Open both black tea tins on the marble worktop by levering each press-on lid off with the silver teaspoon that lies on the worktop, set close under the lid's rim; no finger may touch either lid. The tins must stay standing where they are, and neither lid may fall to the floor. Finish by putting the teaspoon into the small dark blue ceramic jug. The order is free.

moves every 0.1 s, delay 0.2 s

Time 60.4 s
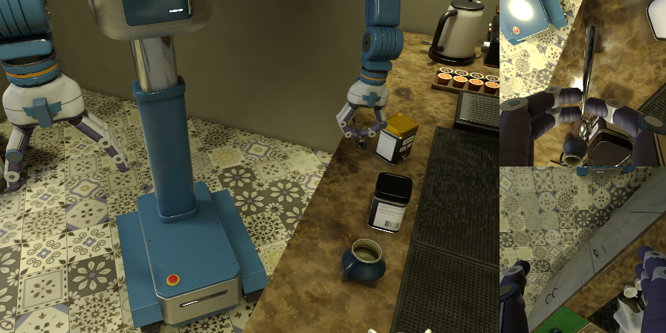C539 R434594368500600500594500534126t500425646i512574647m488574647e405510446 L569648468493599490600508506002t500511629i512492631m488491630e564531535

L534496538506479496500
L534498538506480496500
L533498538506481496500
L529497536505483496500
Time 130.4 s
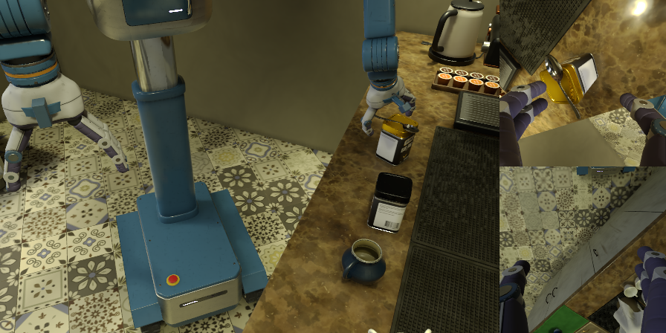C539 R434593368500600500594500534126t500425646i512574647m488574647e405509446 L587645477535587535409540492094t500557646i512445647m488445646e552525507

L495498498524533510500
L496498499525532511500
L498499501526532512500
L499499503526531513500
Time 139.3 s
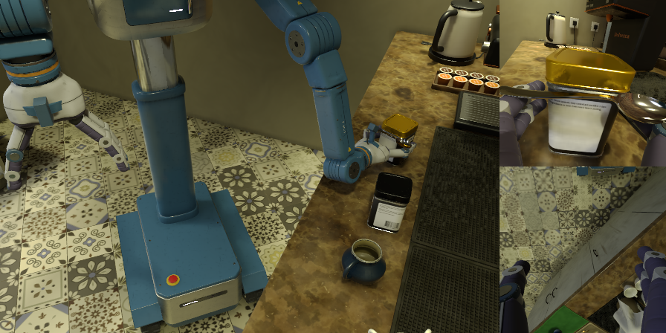C539 R434593368500600500594500534126t500425646i512574647m488574647e405509446 L599668490574510566567491426073t500545643i512454647m488454646e532587482

Lt500509502i500506493m500502500
Lt500491498i500504501m500506501
Lt500471491i500511502m500515499
Lt500458484i500523499m500527494
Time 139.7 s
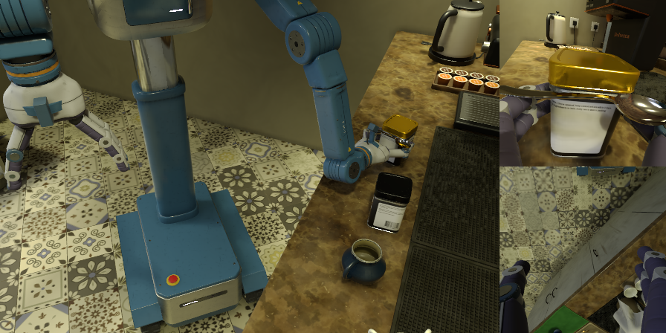C539 R434593368500600500594500534126t500425646i512574647m488574647e405509446 L599668490574510566567491426073t500549644i512461641m488458644e532587482

Lt500461484i500531494m500532492
Lt500465487i500533493m500534492
Lt500466488
hold
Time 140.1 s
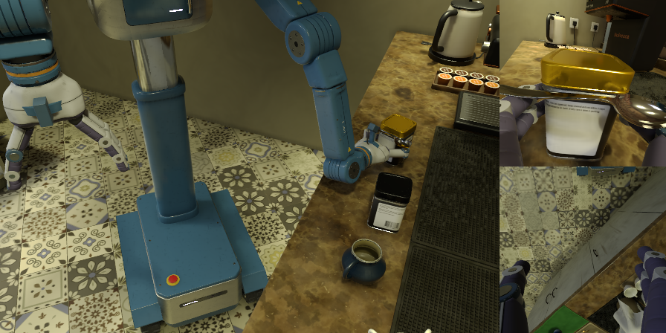C539 R434593368500600500594500534126t500425646i512574647m488574647e405509446 L599668490574510566567491426067t500541640i512458644m488456644e532588482

hold
L499498503
L499500503
L500500503499500501500
L500501503496500503500
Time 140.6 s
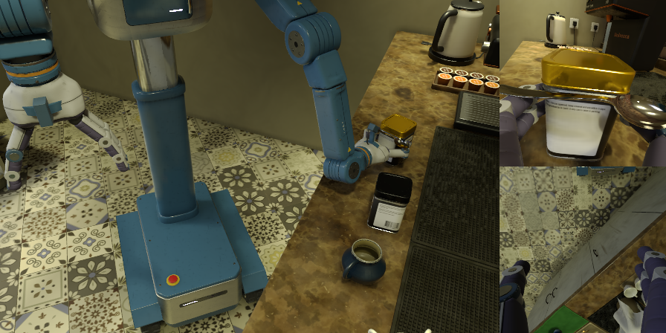C539 R434593368500600500594500534126t500425646i512574647m488574647e405509446 L599668490574510566567491426067t500542640i512458644m488457644e532588482

L500501503495500505500
L500501503494500505500
L500500503494500505500
L500500503494500506500
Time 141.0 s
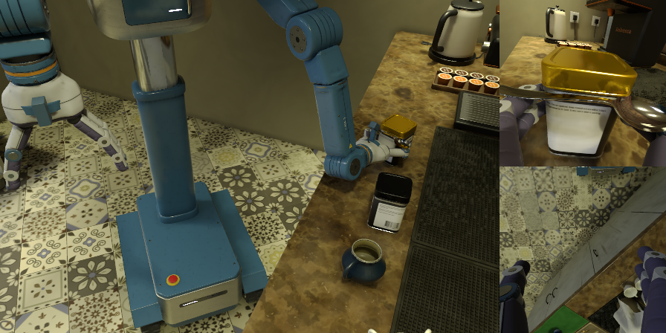C539 R433593368500600500594500534126t500425646i512574647m488574647e405509446 L599668490574518565567492427067t500542640i512459644m488457644e533583481

L500500502493500506500
L500500502493500506500
L500500503493500506500
L500500503493499506500
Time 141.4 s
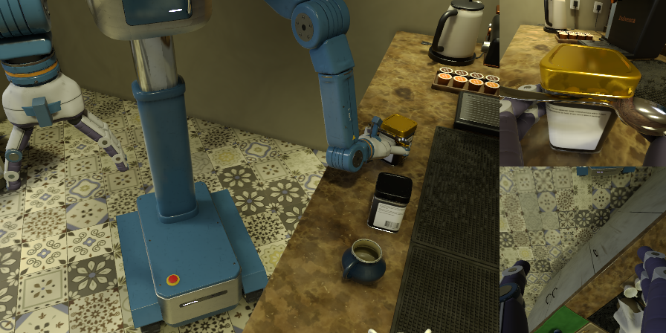C539 R434593368500600500594500534126t500425646i512574647m488574647e405509446 L599668490572527564568492427067t500542640i512459644m488457644e535576480

L500500502495499504500t500465489i500531492
L500501502497500502500
hold
hold
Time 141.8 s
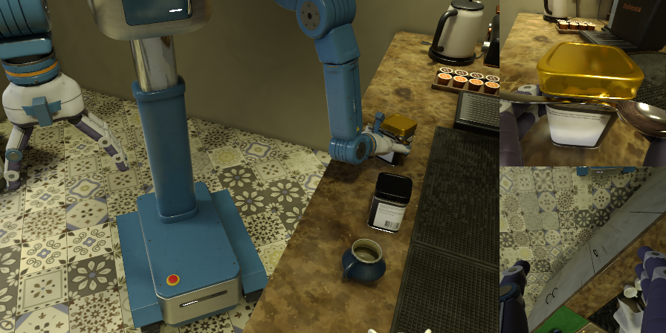C539 R434593368500600500594500534126t500425646i512574647m488574647e405509446 L599668490571534562568492427067t500542640i512459644m488458644e537572481

L500500502501499497500
L500499502504499494500
L500499502506500492500
L500499503507500491500
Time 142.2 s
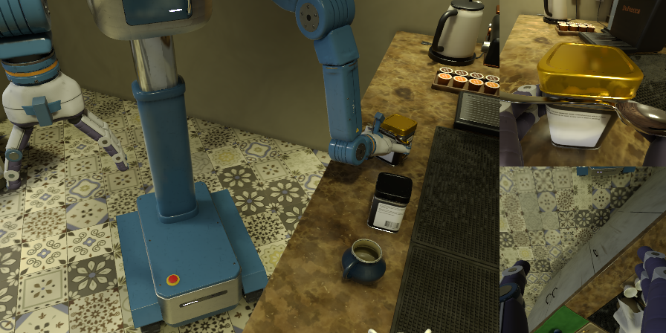C539 R434593368500600500594500534126t500425646i512574647m488574647e405509446 L599668490571529564568492427067t500542640i512459644m488457644e536575480

L499498503507500490500
L499498503507500490500
hold
L499498504
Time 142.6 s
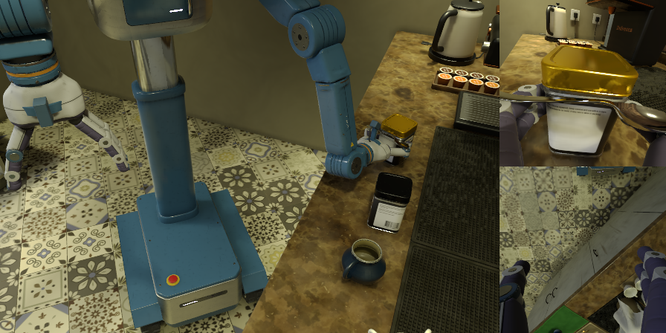C539 R434593368500600500594500534126t500425646i512574647m488574647e405509446 L599668490574512566567491427067t500542640i512459644m488458644e532586481

L499498504500501499500
hold
Lt500464490i500531491m500532492
hold
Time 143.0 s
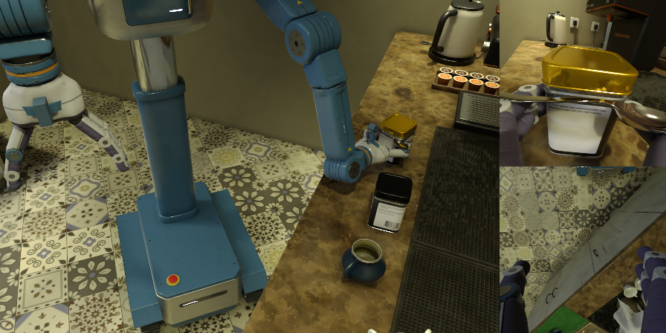C539 R434593368500600500594500534126t500425646i512574647m488574647e405509446 L599668490574510566567491426067t500543640i512460644m488458644e532587482

Lt500476495i500521495m500521496
Lt500494499i500505499m500505500
Lt500501502i500498503m500498503
Lt500503503i500496503m500496503
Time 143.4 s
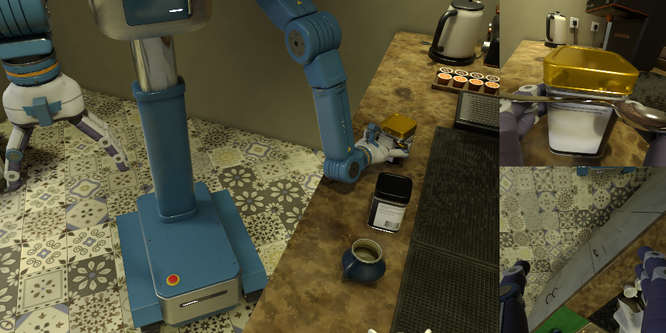C539 R434593368500600500594500534126t500425646i512574647m488574647e405509446 L599668490574510566567491426068t500544641i512460644m488458644e532587482

Lt500505503i500493502m500494502
Lt500508503i500491501m500492501
L499496503t500506502i500493500m500495500
Lt500503501m500497500
